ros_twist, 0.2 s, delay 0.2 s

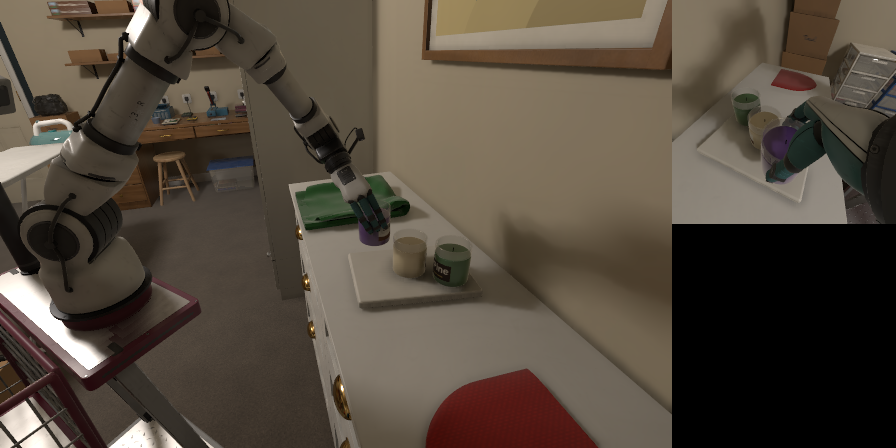R 731 -472 136, 29 -31 -91, -74 -68 -1, 73, tips 15 5 127, 21 95 127, 4 92 126, -13 93 122. Camera 74 -806 497, 73 50 -46, 54 -84 -5

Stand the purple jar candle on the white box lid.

twist: {linear: {x: -0.006, y: 0.000, z: -0.052}, angular: {x: 0.00, y: -0.03, z: -0.05}}
gripper: {position: 0.058}
thumb: {thumb_x: 0.000, thumb_y: 0.000, thumb_z: 0.000}
index: {index_x: 0.000, index_y: 0.000, index_z: 0.000}
middle: {middle_x: 0.000, middle_y: 0.000, middle_z: 0.000}
ring: {ring_x: 0.000, ring_y: 0.000, ring_z: 0.000}
